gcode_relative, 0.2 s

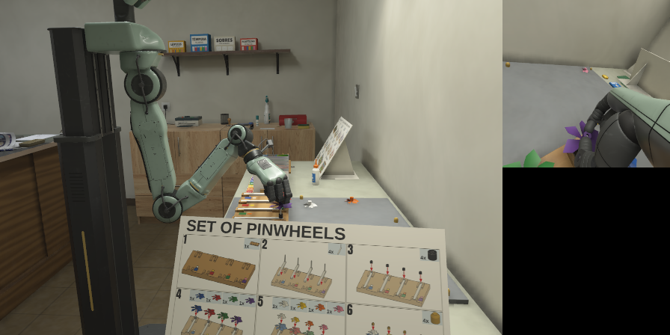R 505 -51 96, 21 6 -98, 53 -84 7, 1, tips 23 41 128, 25 68 130, 8 54 76, -13 52 68. Base. Camera 476 -1281 498, -5 97 -22, 100 5 -2

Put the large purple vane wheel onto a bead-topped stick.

G91 G1 X0.1 Y0.0 Z-5.5 A0.0 B0.0 C0.0 S0.0
